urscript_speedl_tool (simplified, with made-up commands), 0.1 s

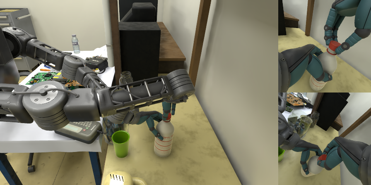R 108 453 561, -1 100 0, 7 0 100, 22, tips 24 26 124, 20 63 125, 3 62 124, -12 58 122. L 108 544 559, 66 64 -40, -52 1 -85, 65, tips 16 -8 124, 21 -87 126, 4 -88 125, -12 -85 122. Camera 670, 0 53 85, 100 0 0

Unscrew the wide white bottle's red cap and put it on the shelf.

right: speedl(in_tool([0.002, 0.001, -0.029, 0.00, 0.00, 0.00]), a=5)
right: rq_move(238)
right: set_thumb([-0.008, 0.022, -0.011])
right: set_index([-0.001, -0.009, 0.000])
right: set_middle([0.000, 0.000, 0.000])
right: set_ring([0.000, 0.000, 0.000])
left: speedl(in_tool([0.000, 0.000, 0.000, 0.00, 0.00, 0.00]), a=5)
left: rq_move(122)
left: set_thumb([0.000, 0.000, 0.000])
left: set_index([0.000, 0.000, 0.000])
left: set_middle([0.000, 0.000, 0.000])
left: set_ring([0.000, 0.000, 0.000])
